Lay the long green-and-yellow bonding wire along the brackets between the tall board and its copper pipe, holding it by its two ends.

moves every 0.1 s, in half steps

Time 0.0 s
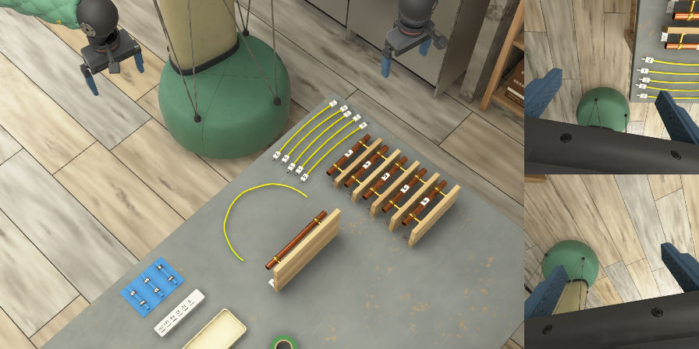C559 R401839514500600500416500445110e290786574 L575856539500600500417500445110e623817655

R498498504 L500498504
R498496504 B502498501
L500496502 B506492504
B511485507
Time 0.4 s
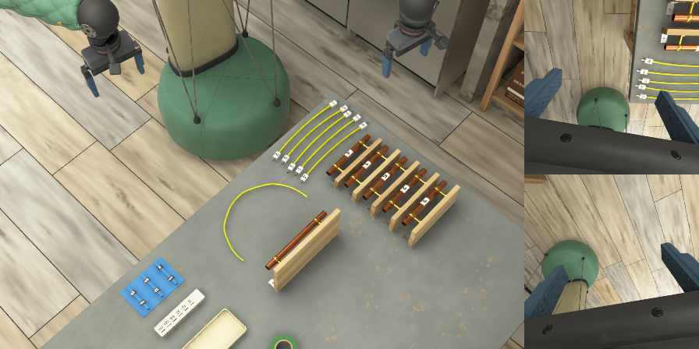C559 R402838512500600500417500444110e290787571 L575856538500600500417500444110e622817654

B517477511
B522470514
B527465517
B531460519
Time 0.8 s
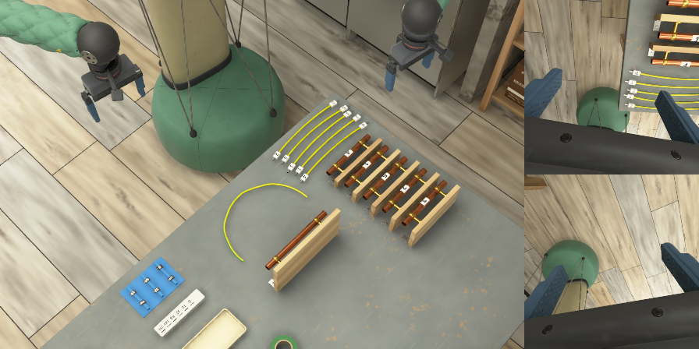C559 R404839496500600501419500441110e290787551 L576857528500600500419500441110e619817646

B534455521
B535454522
B537452524
B536453523
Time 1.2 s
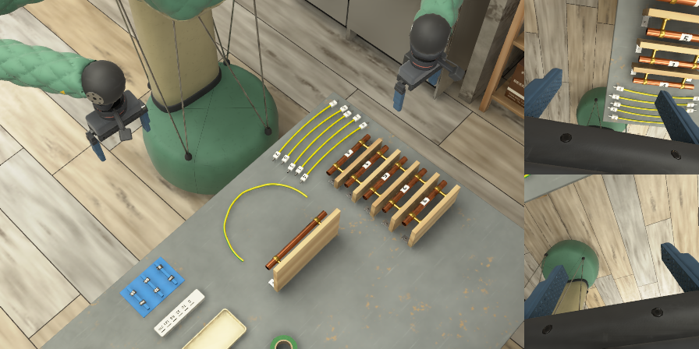C559 R411839467500600500424500435110e292787517 L580856512500600500424500435110e614817635

B536454522
B532458520
B529462518
B525467516
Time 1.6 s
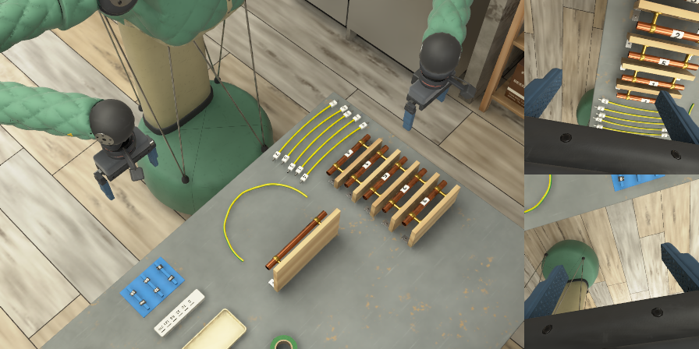C559 R417839444500600501428500431110e296787486 L583856499500600500428500431110e610817624

B521473513
B516480510
B509488505
hold
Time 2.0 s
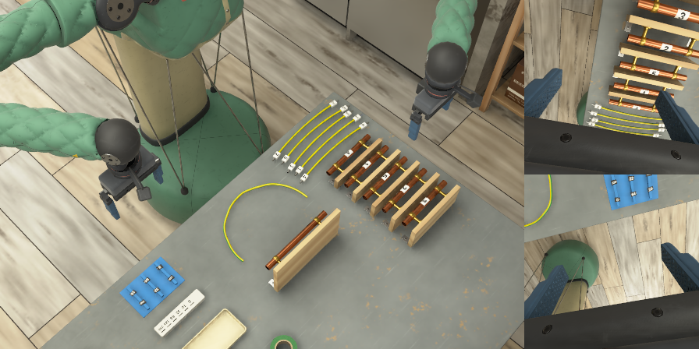C559 R420839434500600501429500429110e299787471 L585857494500600500430500429110e609817619

hold
hold
hold
hold
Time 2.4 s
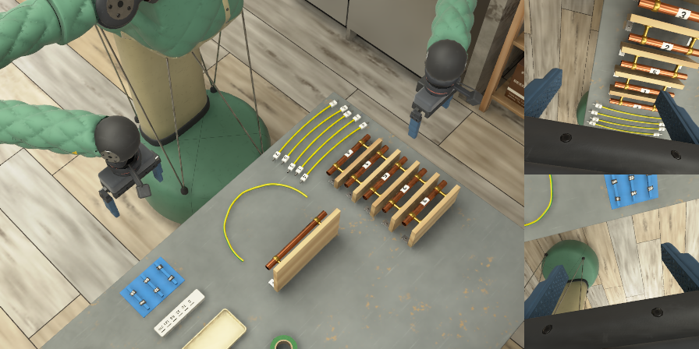C559 R420838435500600500429500429110e299787471 L585856495500600500430500429110e608817618

hold
hold
hold
R498498506500500500496 L496498504500500500496
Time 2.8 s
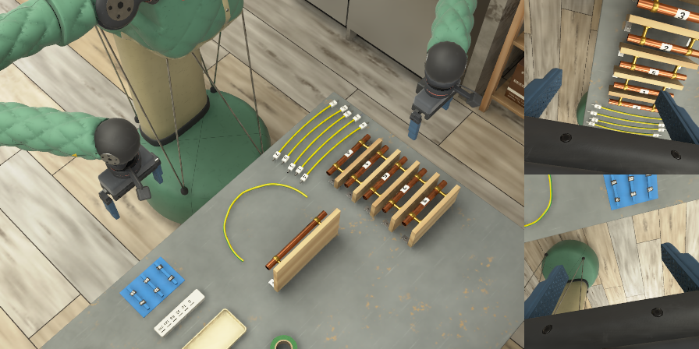C559 R420839435500600500429500429110e299787471 L585856494500600500430500429110e608817618

R510512504 L480504498
R522528499500500500488 L462512493500500500488
R530540499e537470475 L450516489500498500500
R534542499e548420485 L444516487
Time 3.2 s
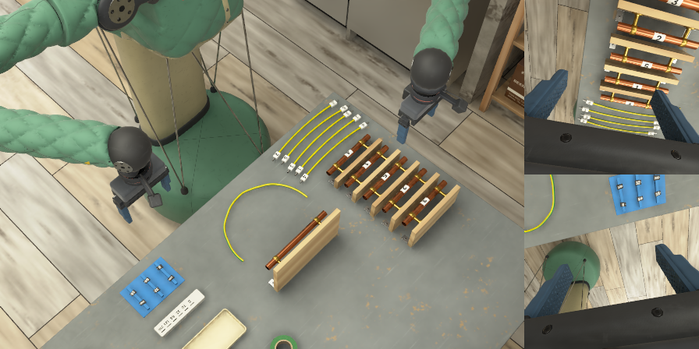C559 R425846434500600501429500429098e303786467 L576860492500600501430501428098e607819615

R536538503498500500491e560396489 L444516491498498500491
R544546503e580384484 L434520492
R552554501e599388476 L424526488500498500500
R556562499500500498490e609410467 L416530482500498500490
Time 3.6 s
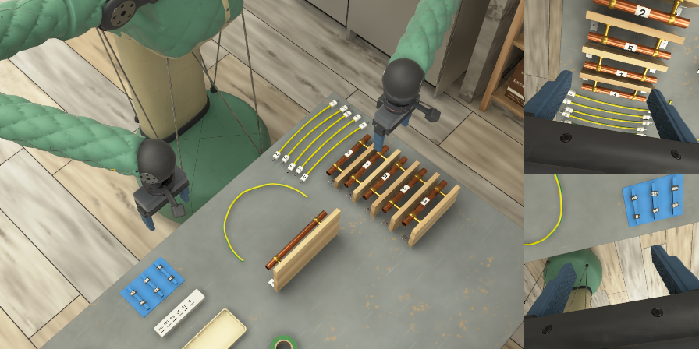C559 R436857434499600500429499429080e317763465 L561865489500600500431501427080e605821608

R558570497e609448457 L407534478500498500500
R560570497500500498489e605478449 L405536478500496500489
R560572499 L403538480
R562570498498502498487 L405538480498496502487
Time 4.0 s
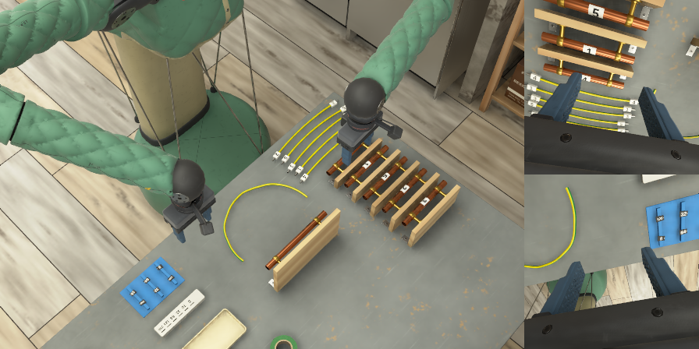C559 R447872433499600501429500429068e338756456 L543873484501600501433501426068e600825596

R562568500 L406540482498496502500
R560566501498500498489 L408544484500496500489
R558566501 L412550482500496500500
R554564499 L416556482498494500500
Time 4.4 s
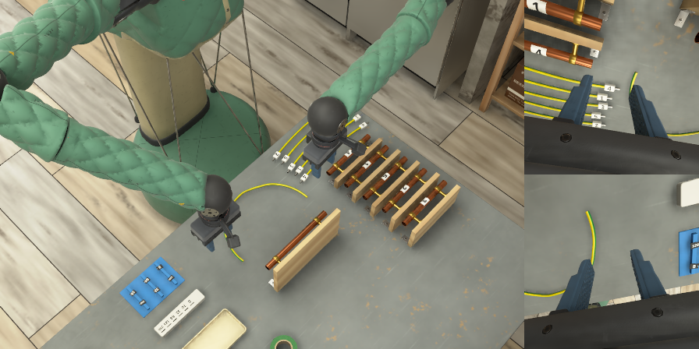C559 R462889432499600500429499430044e359757448 L521884479500600500436501423044e594832584

R552560499500502498500 L424562484498494500500
R540546501 L440562489498494502500
R522526501 L466552495498494500500
R512510504 L482538500500496500500
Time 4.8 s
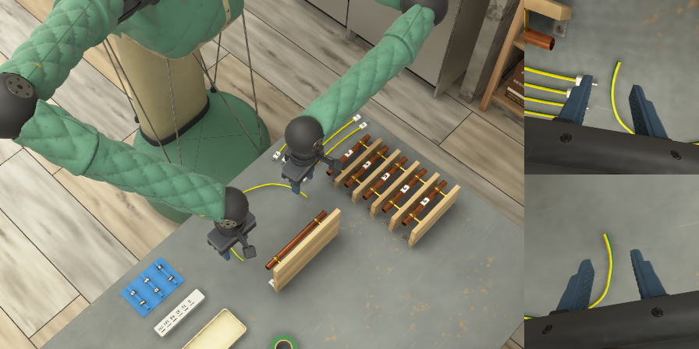C559 R469898431500600501428500430044e372760443 L510897476500600500439500421044e588840576

L492514502
hold
hold
hold
hold
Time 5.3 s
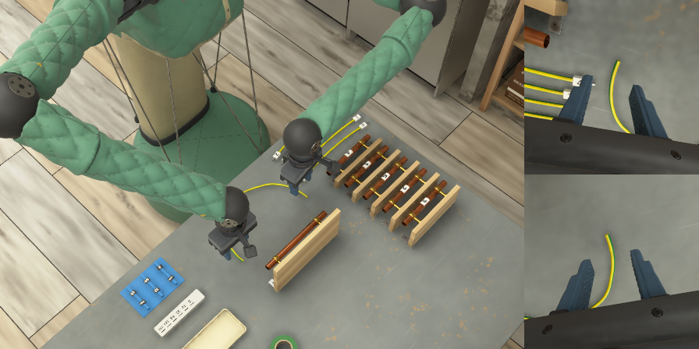C559 R469899432500600500428500430044e373761443 L509899476500600500439500420044e587841576

hold
R498494504 L500494504
hold
hold
R500496502
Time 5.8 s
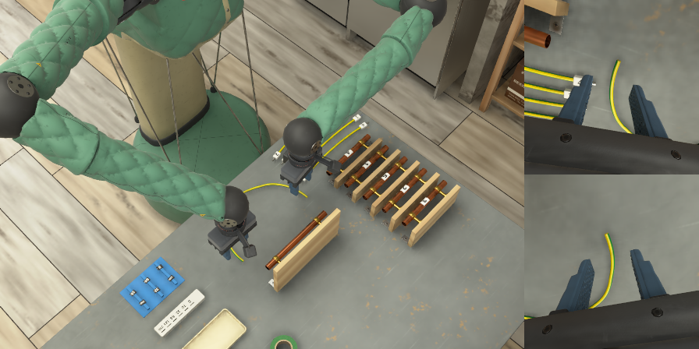C559 R469899432500600500428500430044e373761443 L510899476500600500439500420044e587841576

hold
R502500502500500500482 L500500502500500500482
R504516498 L504516498500502500500
R506530496 L506532496498506500500
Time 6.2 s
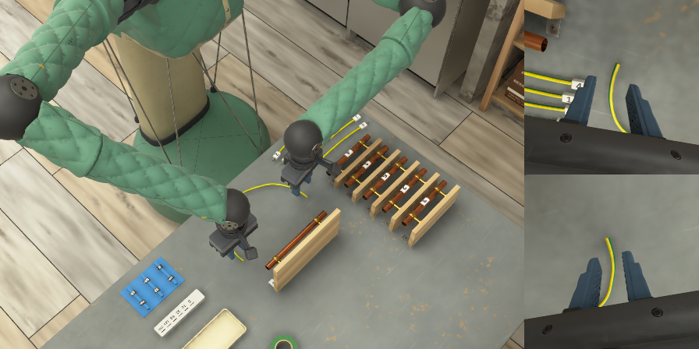C559 R470901431500600500428500430026e374761443 L510901475500600500438500421026e587842576

R506530498498500500500 L504532496
R504522500 L502522500
R500514502 L500514502500500500500
R498510504 L500510504
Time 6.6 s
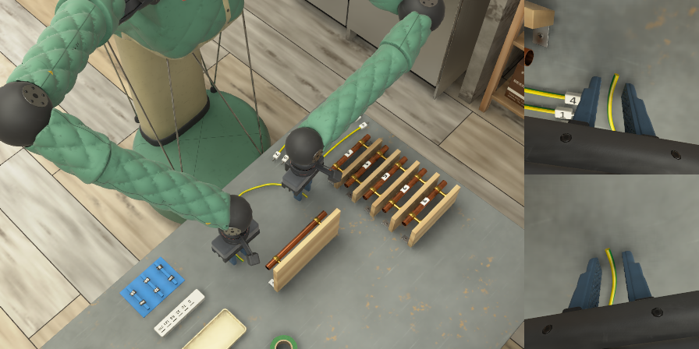C559 R470907430500600500428500430026e378764441 L510907475500600500437500422026e586844576

L498504502
hold
hold
R498498502 L500498504
R498494502500500502474 L500494504500500500473
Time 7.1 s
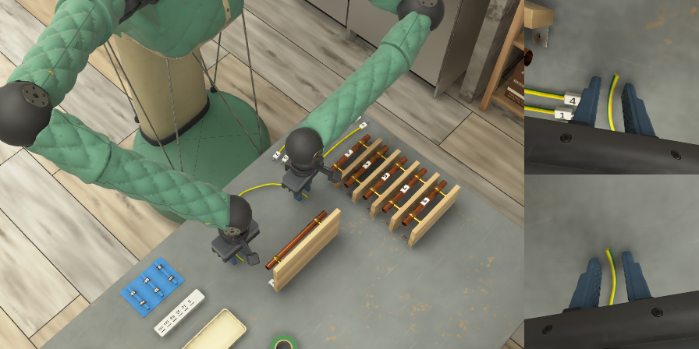C559 R470907430500600500428500430026e378764441 L510907475500600500437500422026e586845576

hold
R500494504500500500500
R500494504
hold
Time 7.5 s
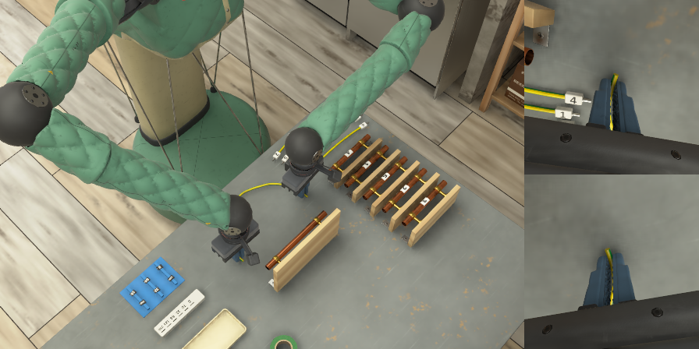C559 R470906430500600500428500430005e378764441 L510906475500600500437500422005e586844576

hold
R500494502 L500494502
R500478500498504498500 L502478502498496500500
R498458496498508496500 L506458502496492498500
R498442488496518494500 L514442504494484494500
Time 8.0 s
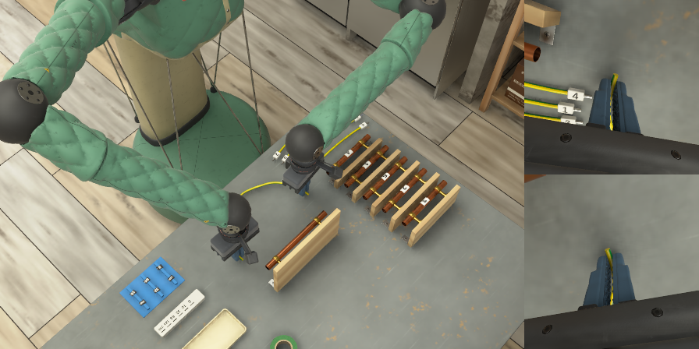C559 R470902430501600499426500433005e375762442 L511902475501600499440499420005e587842576

R499436478492528492500 L522438501492474492500
R503440472492530490500e490476514 L530442497490470492500
R505448470494530490500e494482510 L534448493490472492500
R509454466494532490500e496490506 L536456489490472494500
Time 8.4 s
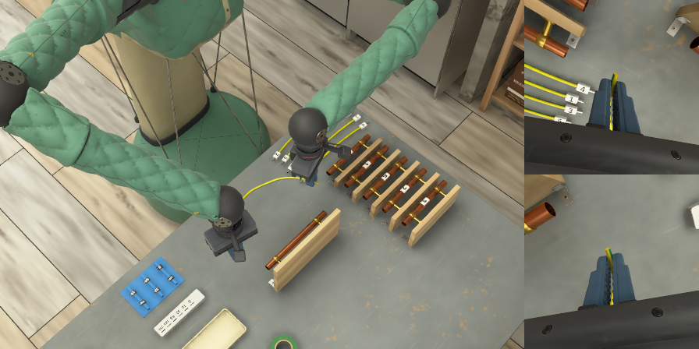C559 R471890424507599493413503450005e369755447 L517890474508599492457496410005e590835578

R511460464494532488500 L536460487488470494500
R511464464494530488500 L538464487488470494500
R513464462494530486500 L538466485486470494500
R517470460494530486500 L540470481486472494500
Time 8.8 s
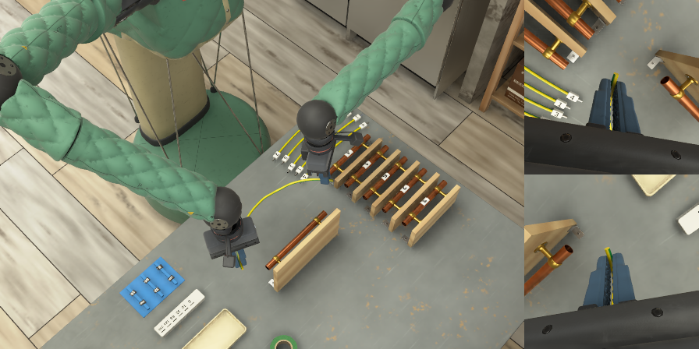C559 R474883415514598486405510472005e366753449 L525883470514598486478489403005e592831580

R519474458496532486500 L543474479486472494500
R521476455496532484500 L547478475486472496500
R525480453496530484500 L547482473484472496500
R529486449498530484500 L551486469484472496500
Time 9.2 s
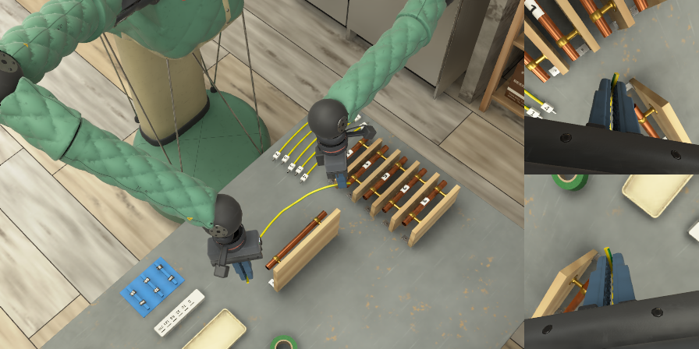C559 R478879406520596480402519492005e368752449 L534879465520596480496481402005e593830582

R531490447498528484500 L551490467484474496500
R527496455498522486500 L543496469488478498500
R519498468498516490500 L533498477490484498500
R510498486 L516498490
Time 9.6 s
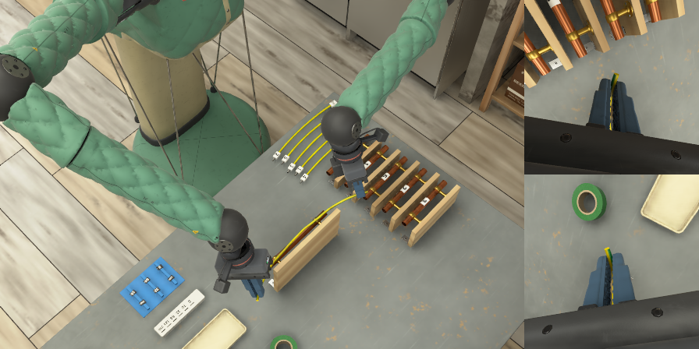C559 R484878394526593475405530511005e372753447 L545878457526593475514470406005e593830582

L504496500
hold
hold
R500510500 L500512502
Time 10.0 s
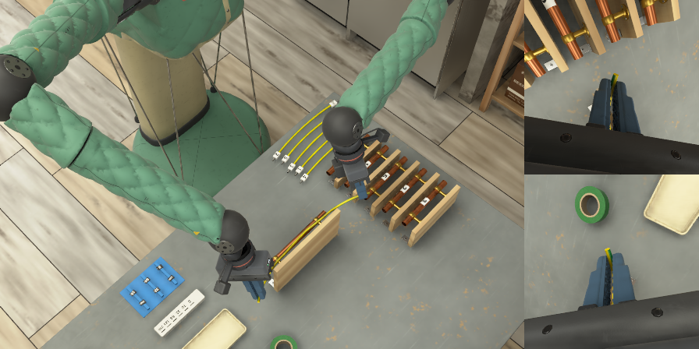C559 R485878394527593474405530511005e373753447 L545878457527593474515469406005e593830582

R500524500 L502526502
R500528500 L502530502
R500522502 L502522502
R502510504496494502500 L500510500502506498500
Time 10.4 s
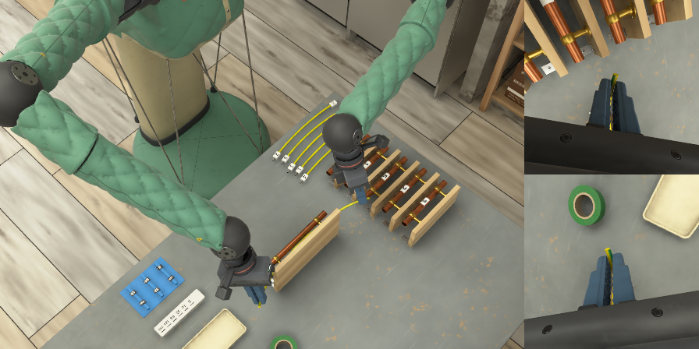C559 R485884393527593474405530511005e376755446 L546884456527593474515469406005e592833582

R506500504494486504500 L500500496504514496500
R510492504492476506500 L500494492506522494500
R514490504490470508500 L500492486508528492500
R516490506490468510500 L500488484510532492500
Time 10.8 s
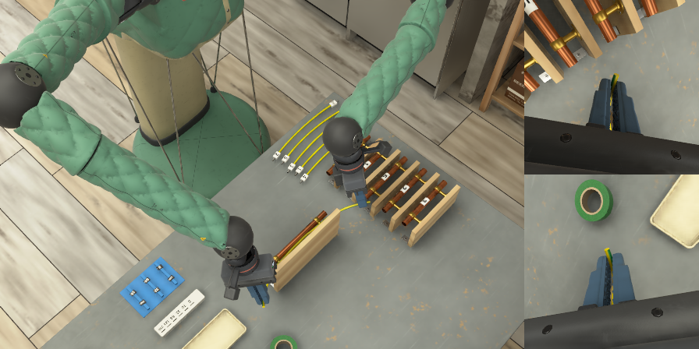C559 R487884393527593473404526494005e377756445 L546884454527593474499473404005e591831580

R516490506490466510500 L500488484510532492500
R516490506492470508500 L500490484508530492500
R512490504494476506500 L498490488506524494500
R506492504496486504500 L498492496502514496500
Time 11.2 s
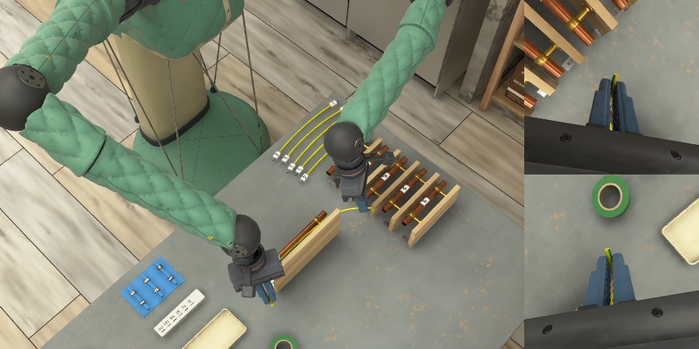C559 R490883393527593474406519473005e378757445 L546883451527593475478480404005e590827577

L498494500
hold
R500496504
R500498504500500500531 L498498504500500502531
